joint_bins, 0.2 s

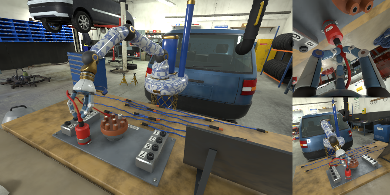R joints 30 59 30 67 -10 30 -45, 766 -104 141, 53 17 -83, 68 49 54, 10, tips 0 -10 144, 12 6 145, -15 3 146. Torso joints 585. Base. Camera 1089 337 432, -84 -37 -39, -42 91 3

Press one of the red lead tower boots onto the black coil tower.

128 128 128 128 128 128 128 37 128 124 129 132 130 130 124 130 130 128 128 128 128
